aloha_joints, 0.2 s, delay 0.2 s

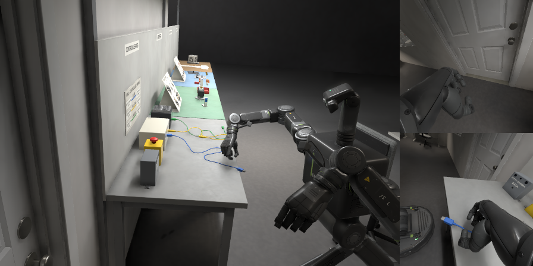R joints 74 103 -77 102 137 -69 -51, 313 -432 908, -22 28 -93, 71 70 5, 14, tips 17 26 106, 17 68 108, 6 43 75, -10 40 66, -21 39 60. L joints 94 73 -47 117 73 -101 72, 453 359 1122, 20 -22 -95, -84 -54 -5, 14, tips 17 -26 106, 17 -68 108, 6 -43 74, -10 -40 66, -22 -39 59. Torso joints 224. Base. Camera 814 908 1590, -21 -91 -36, -98 19 7
[1.643, 1.267, -0.814, 2.034, 1.266, -1.758, 1.260, 0.15, 0.017, -0.026, 0.106, 0.017, -0.068, 0.108, 0.006, -0.043, 0.074, -0.010, -0.040, 0.066, -0.022, -0.039, 0.059, 1.294, 1.794, -1.339, 1.778, 2.394, -1.206, -0.884, 0.15, 0.017, 0.026, 0.106, 0.017, 0.068, 0.108, 0.006, 0.043, 0.075, -0.010, 0.040, 0.066, -0.021, 0.039, 0.060, 0.224, 0.000, 0.000, 0.000]

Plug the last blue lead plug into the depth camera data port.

[1.643, 1.267, -0.815, 2.033, 1.266, -1.758, 1.260, 0.15, 0.017, -0.026, 0.106, 0.017, -0.068, 0.108, 0.006, -0.043, 0.074, -0.010, -0.040, 0.066, -0.022, -0.039, 0.059, 1.247, 1.850, -1.440, 1.949, 2.391, -1.012, -0.899, 0.15, 0.017, 0.026, 0.106, 0.017, 0.068, 0.108, 0.006, 0.043, 0.075, -0.010, 0.040, 0.066, -0.021, 0.039, 0.060, 0.224, 0.000, 0.000, 0.000]
